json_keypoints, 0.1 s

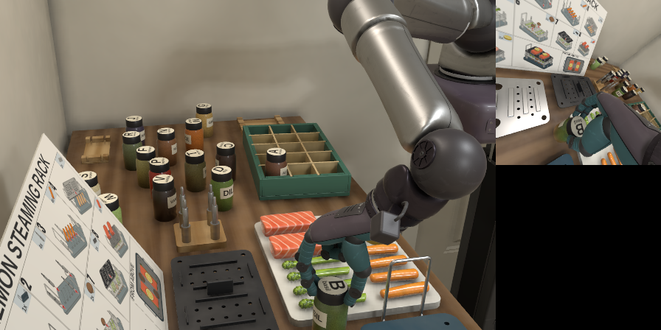R 454 443 959, 0 0 -100, 77 -64 0, 34, tips 15 20 124, 24 68 126, 6 70 126, -10 40 61, -21 40 55. Base. Camera 632 997 1408, -11 -90 -43, -99 12 1
{"arm": {"points": [453.3, 443.5, 1078.7, 433.0, 460.6, 958.6, 474.4, 425.7, 958.8], "thumb": [15.2, 19.8, 124.4], "index": [23.9, 67.9, 125.6], "middle": [6.1, 70.1, 125.6], "ring": [-9.7, 39.7, 60.7], "little": [-21.1, 39.7, 55.2]}, "base": [0.0, 0.0, 0.000]}

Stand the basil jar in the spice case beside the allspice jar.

{"arm": {"points": [453.1, 413.7, 1135.5, 438.4, 426.1, 1015.5, 468.4, 400.7, 1015.6], "thumb": [16.1, 32.1, 122.4], "index": [23.1, 62.1, 124.3], "middle": [6.1, 64.3, 123.8], "ring": [-9.7, 39.8, 59.1], "little": [-21.0, 40.2, 53.5]}}
